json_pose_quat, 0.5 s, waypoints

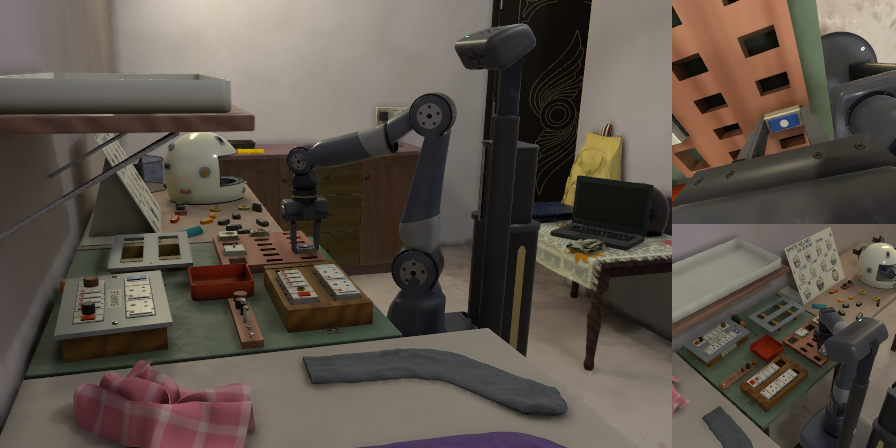R 308 -160 18, -1 0 -100, -100 -3 1, 47. Base. Camera 614 1330 462, -24 -94 -25, -97 25 1
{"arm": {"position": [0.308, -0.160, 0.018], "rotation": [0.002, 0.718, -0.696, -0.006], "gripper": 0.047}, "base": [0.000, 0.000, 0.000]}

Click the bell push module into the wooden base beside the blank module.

{"arm": {"position": [0.309, -0.143, 0.061], "rotation": [0.002, 0.718, -0.696, -0.005], "gripper": 0.038}}
